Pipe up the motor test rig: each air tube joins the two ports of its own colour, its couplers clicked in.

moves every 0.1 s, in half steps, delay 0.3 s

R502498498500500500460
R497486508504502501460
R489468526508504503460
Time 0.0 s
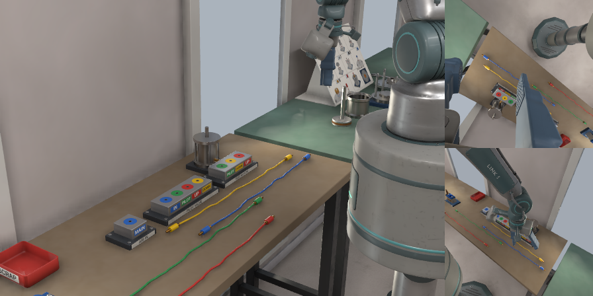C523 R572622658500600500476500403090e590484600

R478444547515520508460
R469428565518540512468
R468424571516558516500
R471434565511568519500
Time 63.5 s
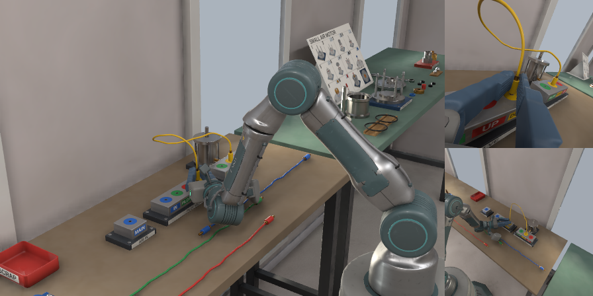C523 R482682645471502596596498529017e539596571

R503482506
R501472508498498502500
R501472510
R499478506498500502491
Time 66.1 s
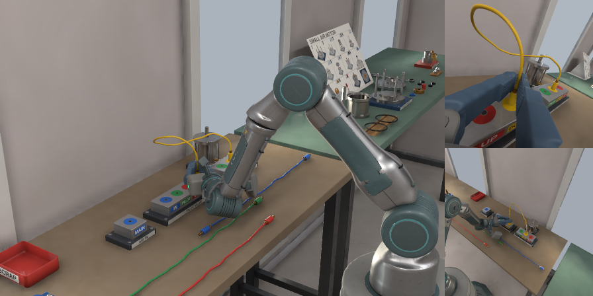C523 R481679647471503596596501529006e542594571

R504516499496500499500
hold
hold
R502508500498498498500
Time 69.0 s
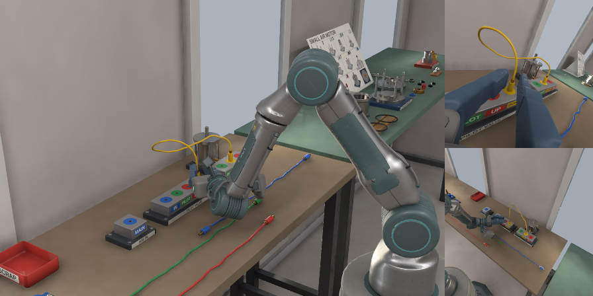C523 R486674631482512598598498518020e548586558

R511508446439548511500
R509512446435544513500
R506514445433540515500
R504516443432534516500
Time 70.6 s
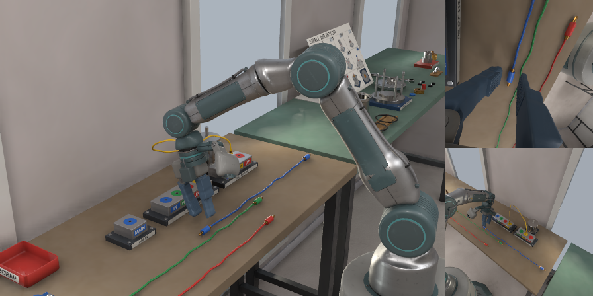C523 R490691590527594479578466447032e551587572

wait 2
R502510502500500500488
R504522501
R506528499
R506522497498500500500
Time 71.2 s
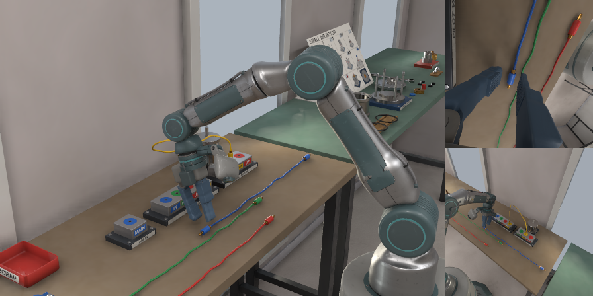C523 R490692590527594479577466447032e550588572

R507520495
R509520495
R507516495
R504512497500500500495
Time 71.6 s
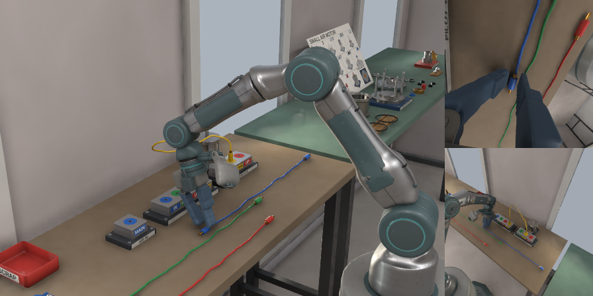C523 R491697590527594478577465447020e549589573

R504510497
R504510497500500498491
hold
hold
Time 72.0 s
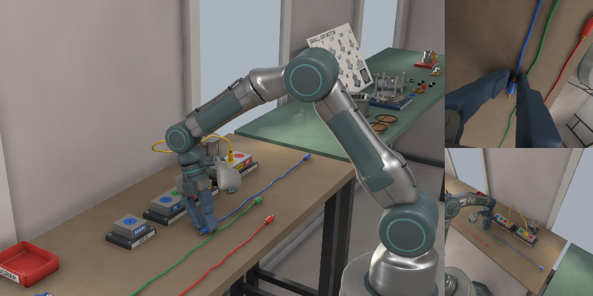C523 R492700590526594478578466447019e548589573

R504506497500500500494
hold
hold
hold
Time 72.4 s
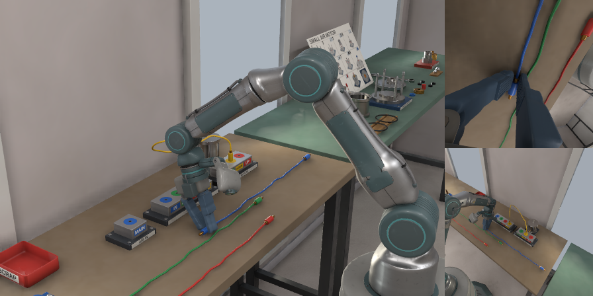C523 R492700590527594478577465447012e548589573

hold
hold
R501488496502500502500
R501468496507498505500
R496448499521486505500
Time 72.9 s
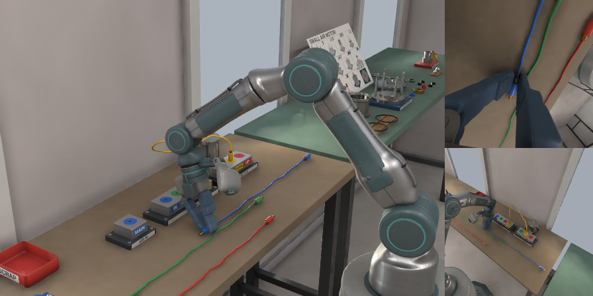C523 R492700590527594478578466447011e548589573

R490440501536476501500
R482444501552466497500
R478452499560462494500
R473458498564458495500
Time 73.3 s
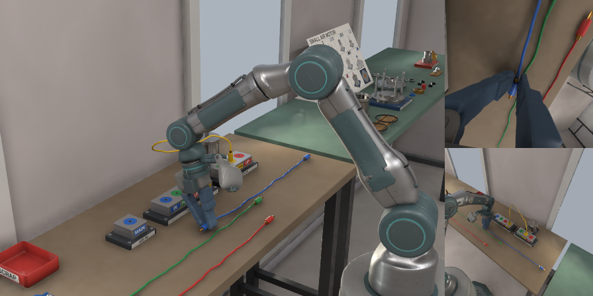C523 R491694590525596488581473449011e553585567

R469462498564458495500
R465466497564456497500
R463468497563456499500
R461470495561454502500
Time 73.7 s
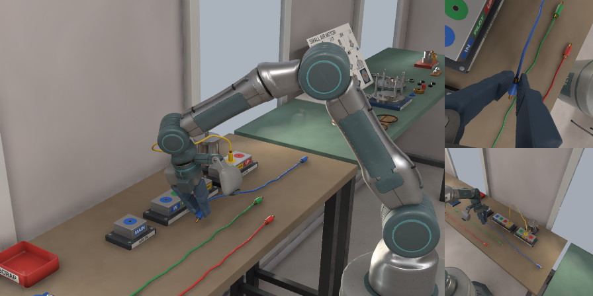C523 R486685590525591534593488464011e553583555

R459470494559452504500
R453474493557450504500
R448474491555448506500
R446476489552444509500
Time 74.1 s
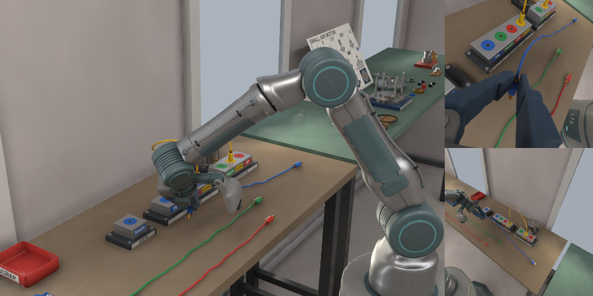C523 R478679589508567574600498492011e552583545

R456480490538454509500
R479490495519476505500
hold
R502498502500500500500
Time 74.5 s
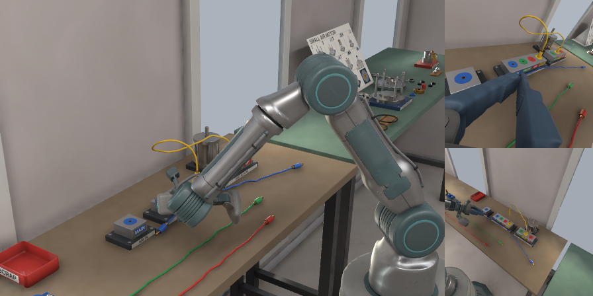C523 R468675587474535590596499528002e550585540

hold
R502494502498504500530
R503490506492516503500
R501486510485532506500
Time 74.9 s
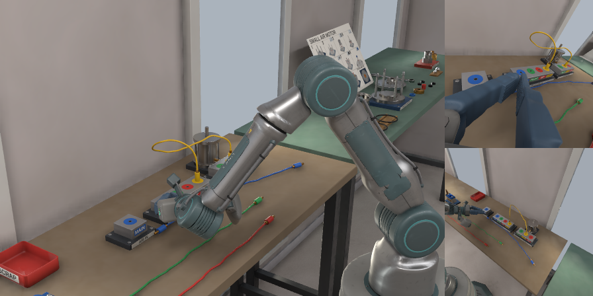C523 R466674586468531590594499534002e550585539

R500490514475546506500
R500496514464554505500
R500502514456556504500
R500504512452554505500
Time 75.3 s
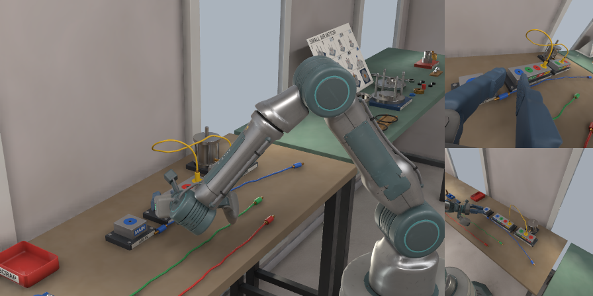C523 R466673587481537591598503520032e547587540

R497506510448550503500
R495508509446546504500
R495510507442542504500
R495510507440538504500
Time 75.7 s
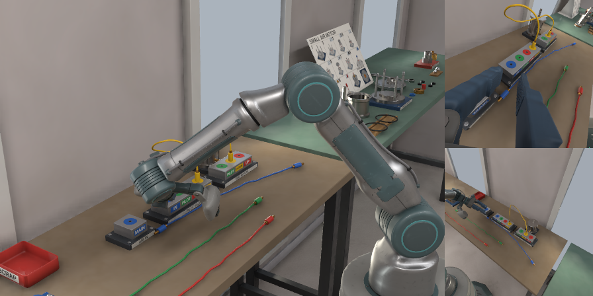C523 R465673589513563577598505480032e541591546

R493510505436534507500
R491512505434530507500
R489514506434526507500
R487520506436522507500
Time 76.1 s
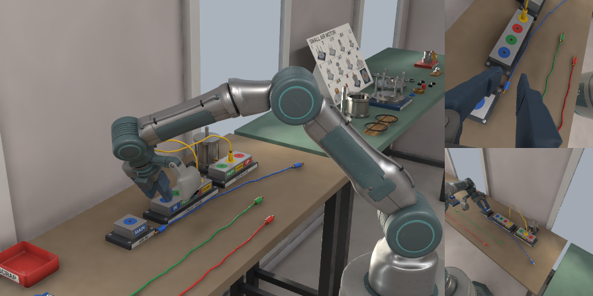C523 R463675591529587540588493452032e536596558

R487526506444518506500
R489528506458512504500
R495528505478506501500
R500522502
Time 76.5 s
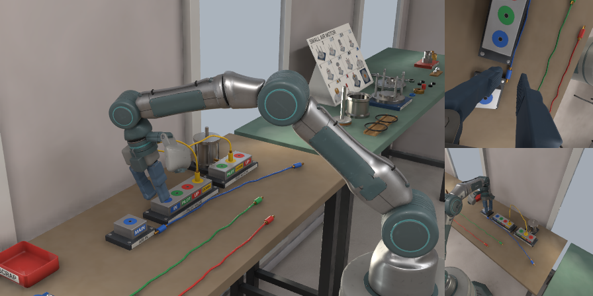C523 R460679592528596493579473445032e532604572

R502512498
R502502498500500500500
hold
hold
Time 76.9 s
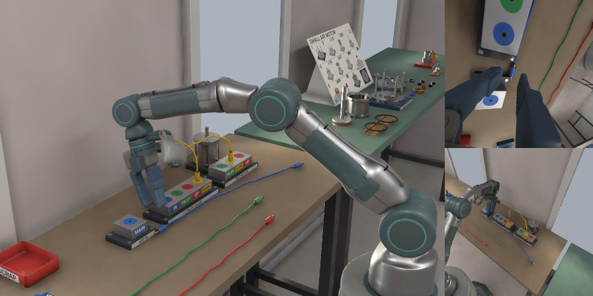C523 R459684593527594478577465446032e530608576

hold
R505514495502500500489
R507530491
R510546486
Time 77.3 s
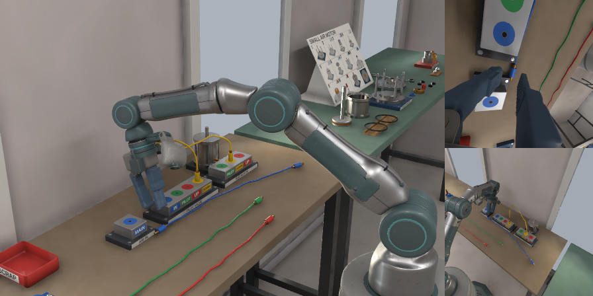C523 R459685593527594478577465446032e530608576

R512550486
R512546488
R511536490
R509526493
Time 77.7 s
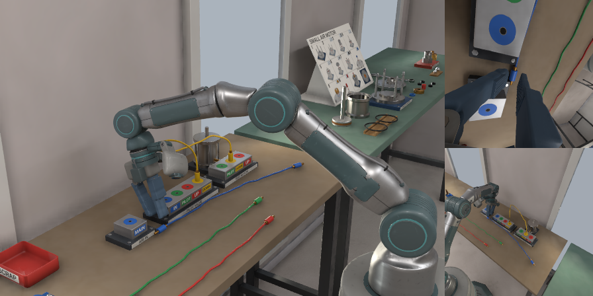C523 R460693591527594478577465446021e529608575

R507518495
R506508497
hold
hold
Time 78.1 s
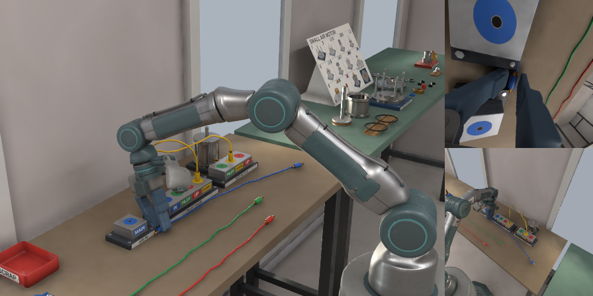C523 R462700589527594479577465446021e529608575

R511500494
R520500487
R531502479
R537500475
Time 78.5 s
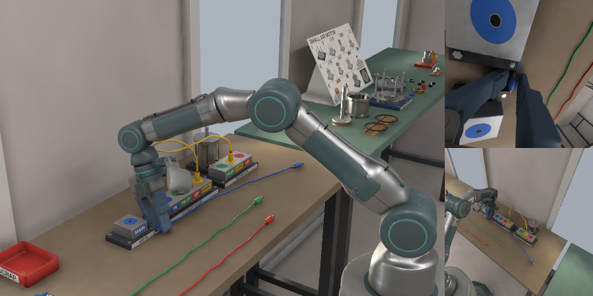C523 R462699589527594479577466446021e530607575

R537502477
R534500481
R523500493
R518500499
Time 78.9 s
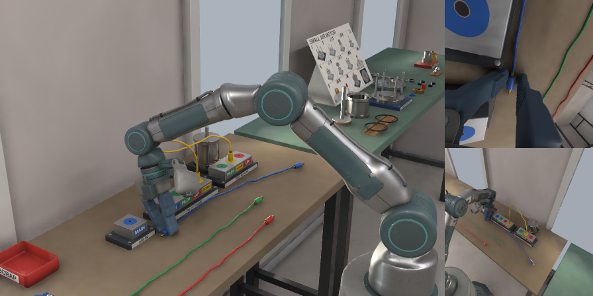C523 R468700585527594479577466446021e534601572

R511500505
hold
hold
hold
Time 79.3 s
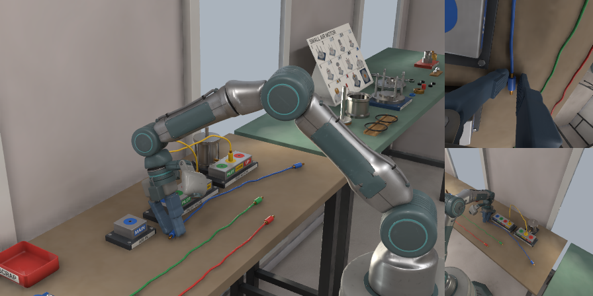C523 R471700585527594479577466446021e536599572

hold
R505498503500486498500
R505496507498472498500
R503496510498464498500
R501498510500466500500
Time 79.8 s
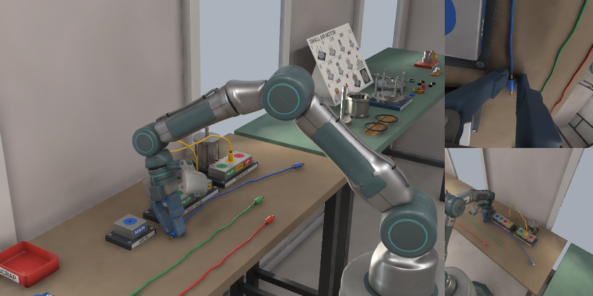C523 R472700585527594479577466447021e536599572

R501504506500478500500
R502508502500490500495
R502510500
R502512500500500500491
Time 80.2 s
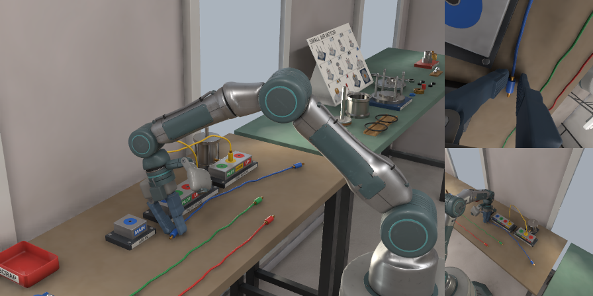C523 R472700587532594485587465466020e534601571

hold
R504504499500502500494
hold
hold
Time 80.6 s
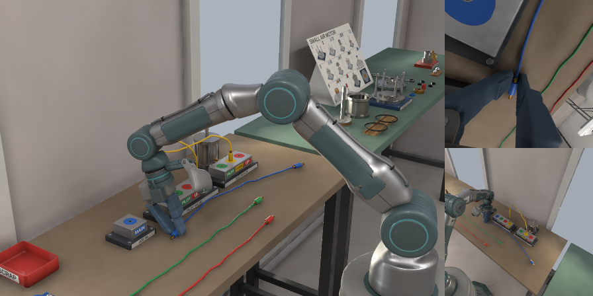C523 R472701587532594486588465468012e534601571

hold
hold
hold
R504488499500500502500
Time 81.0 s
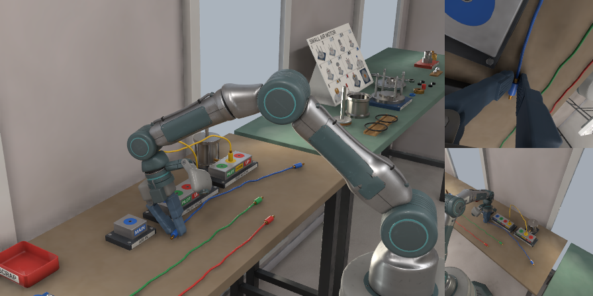C523 R472701587532594486588465468011e534601571

R502468500505498505500
R500448500521492505500
R496438501539484505500
R494444501557478500500
R492450501564474499500
R488458502568470498500
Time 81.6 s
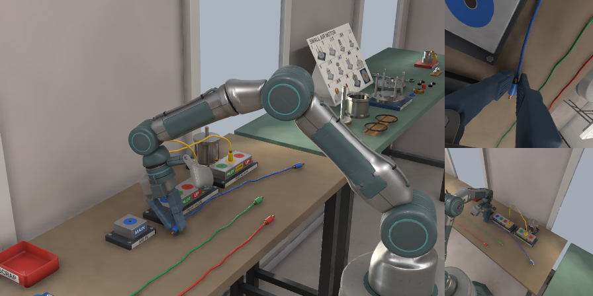C523 R472694587530595495590470468011e538596566

R484460500567468501500
R482466501567466503500
R482466499565464505500
R481468497563460505500
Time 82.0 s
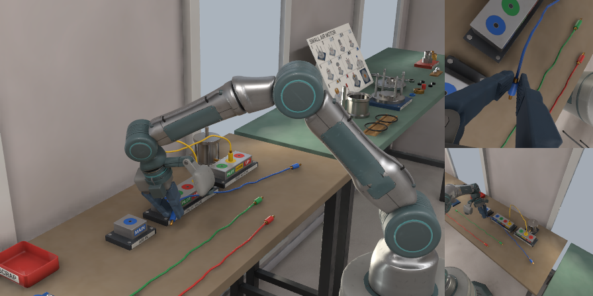C523 R470685588526587541596483476011e540592553

R479470495559458506500
R475472495556454508500
R471474494554450509500
R469476492548446511500
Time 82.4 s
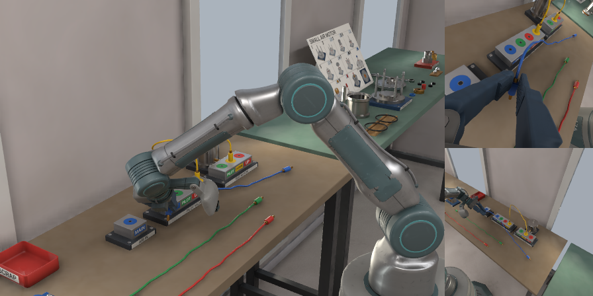C523 R465679587507561579600493496011e542591542

R466478491544442512500
R462480489536438513500
R458484488528434514500
R452490489520434515500
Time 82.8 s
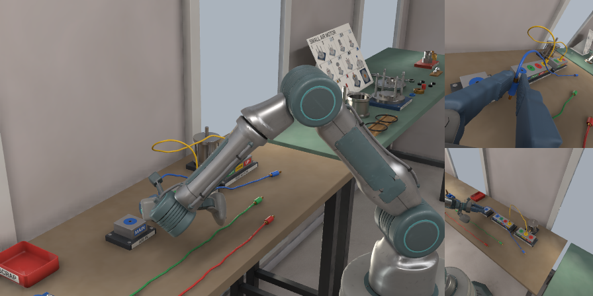C523 R459675586473529592595495530011e544589538

R449496493512434516500
R446502504504446514500
R447506513499462510500
R456504518501482508500
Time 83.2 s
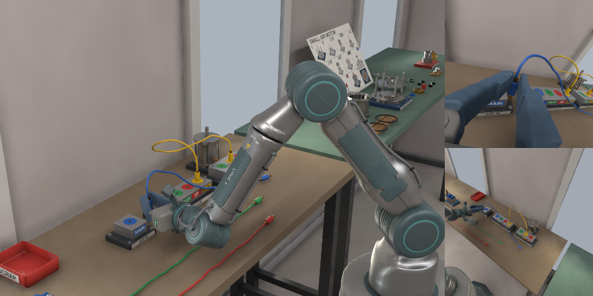C523 R450672583433508574574496567011e545588543

R470500518
R488496512
hold
hold
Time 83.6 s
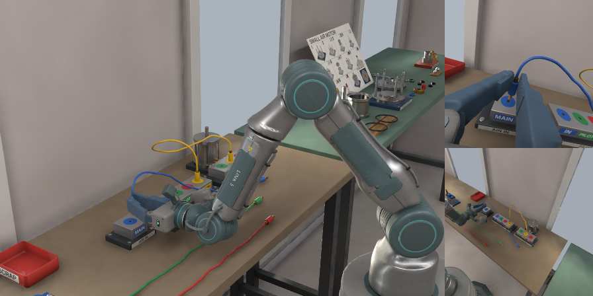C523 R440674585418503557557500582011e541591549

hold
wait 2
R500496502
R501496504
hold
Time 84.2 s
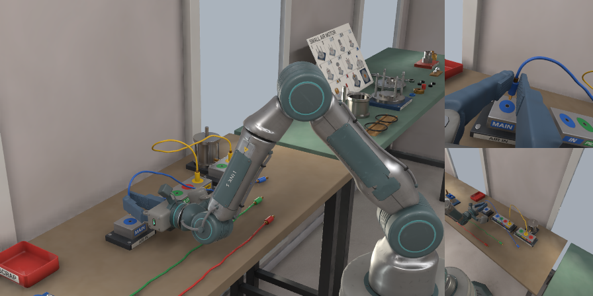C523 R439674586418503557557499582011e541591549

R504498501
hold
hold
hold
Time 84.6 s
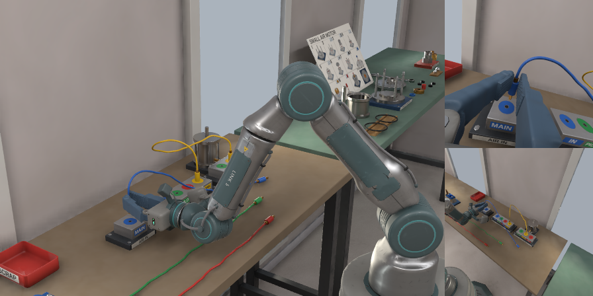C523 R439674587418503557557499582011e541591550

R500508500
R500516498498500502500
R500522498
R502520500
R504520499
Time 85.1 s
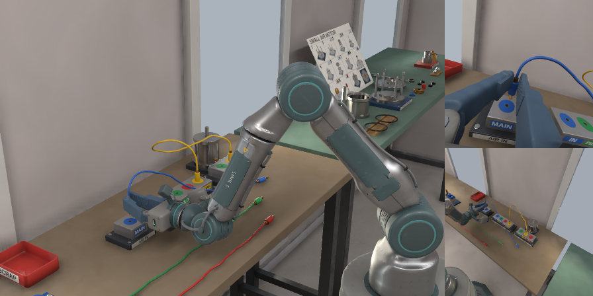C523 R439676587418502557557500582011e540592550

R502518500
R502522500500500498500
R502530502499500496500
R500538500497500494500
